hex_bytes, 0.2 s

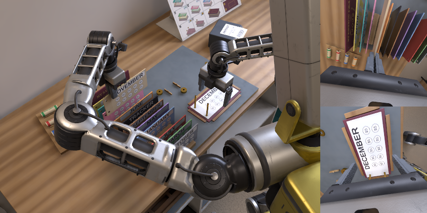R 157 893 788, -2 100 2, 72 2 -69, 103. L -187 759 689, 0 100 0, 72 0 -70, 3. Base. Camera 956, -3 77 64, 100 5 0

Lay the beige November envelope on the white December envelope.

7568C65C19A780E6BD10785D86175C7828567BAFFF800800800
